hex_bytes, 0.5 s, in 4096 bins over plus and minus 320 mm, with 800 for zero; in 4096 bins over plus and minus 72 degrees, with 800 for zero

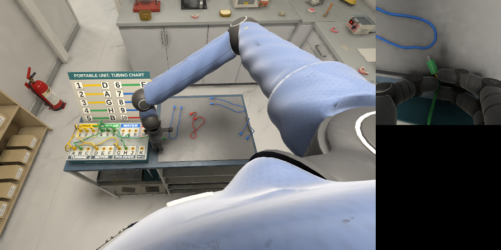R -157 882 437, -1 99 13, 6 13 -99, 0, tips 0 -11 158, 15 7 160, -15 5 159. Base. Head -25 58. Camera 899, 0 85 52, 100 0 0

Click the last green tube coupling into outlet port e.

8017EB740800800800FFC8007FA800800807800800809801800800800800800
